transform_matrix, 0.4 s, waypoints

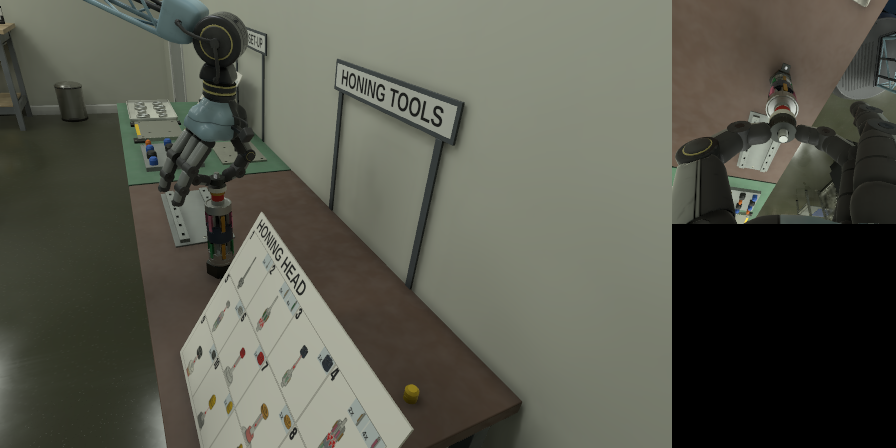R 620 -208 227, 0 12 -99, -94 33 4, 27, tips 0 -27 157, 30 95 176, 0 23 160, -30 95 176. Camera 15 -759 580, 80 36 -48, 45 -89 9
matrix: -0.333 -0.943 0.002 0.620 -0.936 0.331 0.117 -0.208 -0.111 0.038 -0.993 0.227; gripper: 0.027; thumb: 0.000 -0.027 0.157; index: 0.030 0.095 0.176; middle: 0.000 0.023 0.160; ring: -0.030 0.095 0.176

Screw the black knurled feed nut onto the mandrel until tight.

matrix: -0.601 -0.798 0.037 0.620 -0.791 0.601 0.111 -0.208 -0.111 0.038 -0.993 0.226; gripper: 0.012; thumb: 0.000 -0.021 0.155; index: 0.030 0.095 0.177; middle: 0.000 0.011 0.154
